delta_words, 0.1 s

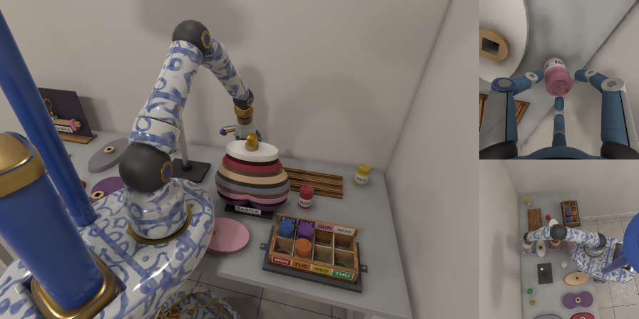R 18 663 977, 5 98 20, 26 -21 94, 57, tips 0 -36 147, 32 18 147, -31 18 147. Base. Camera 740, -1 60 80, 100 2 0

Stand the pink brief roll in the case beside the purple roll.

R right 0 tipaway 0 close 1t500502500i499499500m501499500 B500500500
